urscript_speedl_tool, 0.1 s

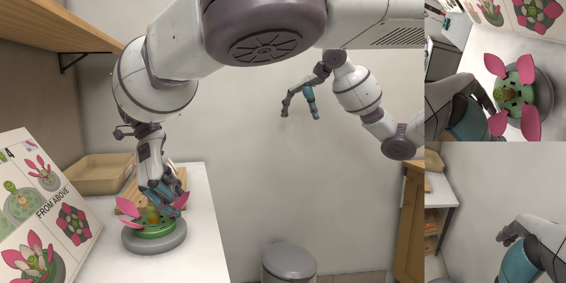R 353 129 1072, 0 100 0, -66 0 75, 119, tips 21 -14 152, 30 130 154, 6 130 155. L -92 273 587, 52 82 25, 5 -32 95, 26, tips 22 -26 153, 22 -91 155, 8 -55 79. Base. Camera 1151, -1 21 98, 100 2 0

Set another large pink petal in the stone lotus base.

speedl(in_tool([0.000, 0.000, 0.000, 0.00, 0.00, 0.00]), a=5) # right
rq_move(0) # right
set_thumb([0.000, 0.000, 0.000]) # right
set_index([0.000, 0.000, 0.000]) # right
set_middle([0.000, 0.000, 0.000]) # right
speedl(in_tool([0.000, 0.000, 0.000, 0.00, 0.00, 0.00]), a=5) # left
rq_move(193) # left
set_thumb([-0.001, 0.012, 0.001]) # left
set_index([-0.002, -0.015, 0.001]) # left
set_middle([0.000, 0.000, 0.000]) # left
set_base([0.000, 0.000, 0.00])
